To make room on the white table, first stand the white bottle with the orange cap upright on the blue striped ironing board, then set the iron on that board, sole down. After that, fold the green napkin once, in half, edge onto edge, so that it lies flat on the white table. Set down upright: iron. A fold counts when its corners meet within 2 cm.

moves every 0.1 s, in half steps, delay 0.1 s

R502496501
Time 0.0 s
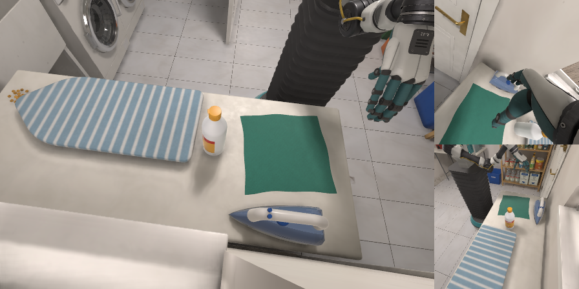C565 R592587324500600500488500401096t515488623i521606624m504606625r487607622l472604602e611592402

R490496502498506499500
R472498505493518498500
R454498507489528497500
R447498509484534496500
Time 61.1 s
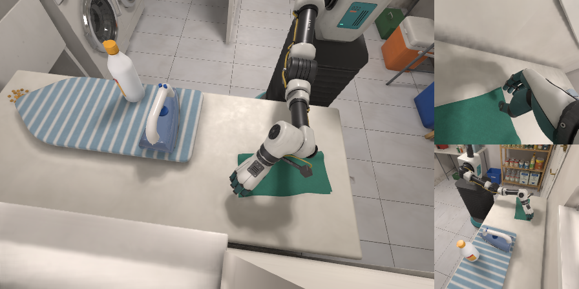C565 R530668292495600501429497430028t515526624i521569625m504570625r488569622l473572609e576631385

R498514499t500504500i500498500m500498500
R498510500t499492502i500503501m500500501
R500506502m500502501
R503500503
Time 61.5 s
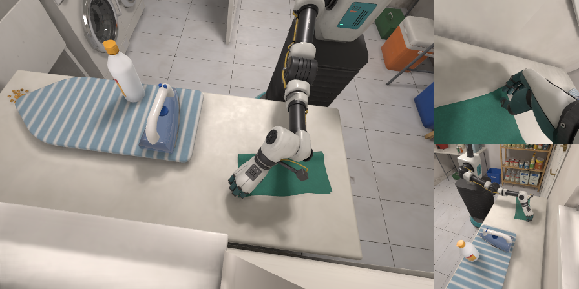C565 R529672291495600501429497430018t516533623i521565625m504567625r488569622l473571609e576630385

Rt500495501
Rt500499500r500495500l499495500
Rt501507498i500496499m500498499r500494500l499494500
Rt502515496i500492498m500496499
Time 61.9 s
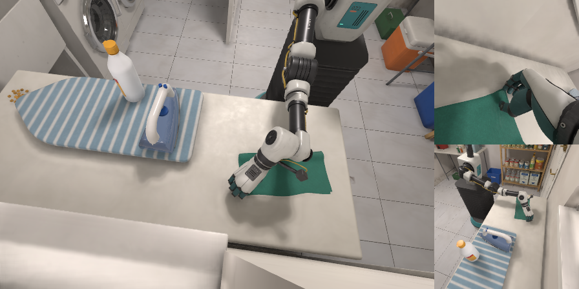C565 R529672291495600501429497430026t515527624i521568625m504568625r488566622l472568609e576630384

Rt502522493i499489497m500494498
Ri499491497
Rt501508498i500495499m500497499r500499500l500498500
Rt500498502i500499501m500499501r500498500l500497500
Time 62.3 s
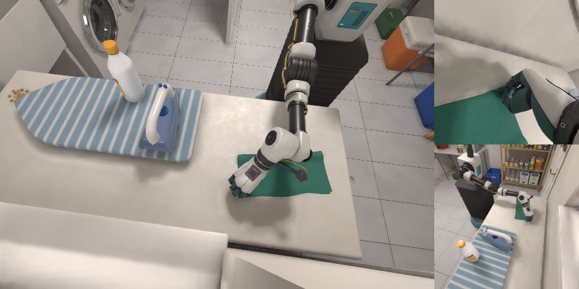C565 R529673291495600501429497430000t516546619i520559623m504562623r488563622l472565609e576630385

Rt499495503i500501501m500500501r500497500
Rt499494503r500497500l500497500
Rt499494503i500501501m500499501r500497500l500497500
Rt499488503i501504502m500502501r499500500l501500500
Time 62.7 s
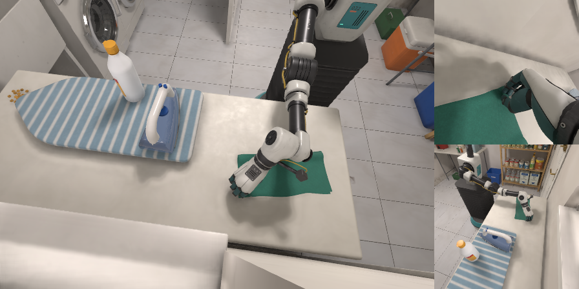C565 R529673291495600501429497430005t516541622i520560624m504562624r488559622l472561609e576630385

Rt499487502i501506501m500504501r500507500l500508500
Rt500487501l500508500
Rt500490501
Rt500493501
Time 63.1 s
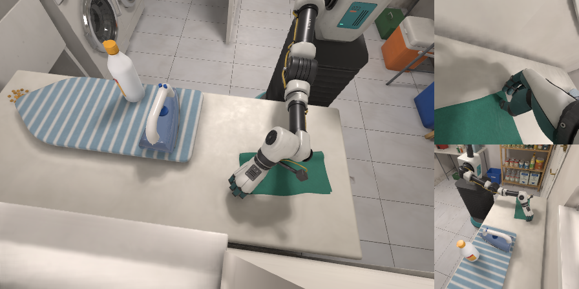C565 R529672291495600500429497430022t515529624i521565625m504565625r488565622l472568609e576630384

hold
hold
R503488503
R503474505t501495500i500503500m500503500r500503500l500503500
R510460506t501497500
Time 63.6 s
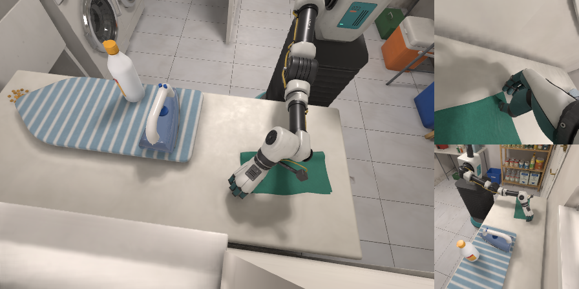C565 R529672291495600501429497430026t515525625i521566625m504566625r488566622l472568609e576630384

R515458509496500501500t500497500i500506500m500507500r500507500l500506500
R519464512487498497500t500497500i500506500m500507500r500507500l500506500
R517476512476496496500t500498500m500505500l500505500
R511488512481496497500
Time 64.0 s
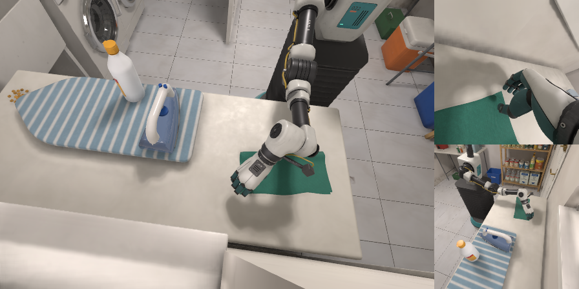C565 R531665292496600497429495430037t515520625i521572625m504572625r488573622l472574609e577634386

hold
hold
R502496501500500500500
hold
